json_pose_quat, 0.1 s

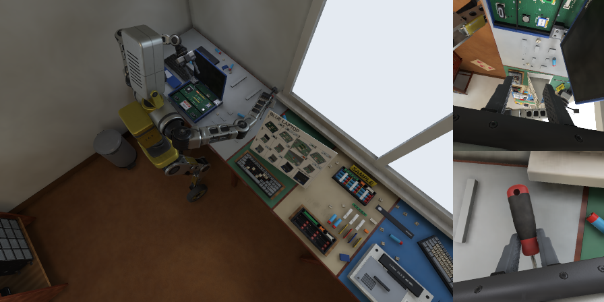R 682 -182 74, 44 21 -87, 42 -91 0, 27. L 369 187 259, 0 -71 -70, 100 0 0, 48. Base. Camera -53 -726 1268, 23 34 -91, 79 -61 -2
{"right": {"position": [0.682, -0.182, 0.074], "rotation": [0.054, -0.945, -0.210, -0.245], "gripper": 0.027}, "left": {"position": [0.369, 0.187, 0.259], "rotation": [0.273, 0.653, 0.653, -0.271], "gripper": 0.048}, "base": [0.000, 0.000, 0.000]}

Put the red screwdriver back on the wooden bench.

{"right": {"position": [0.683, -0.184, 0.062], "rotation": [0.049, -0.946, -0.208, -0.244], "gripper": 0.000}}
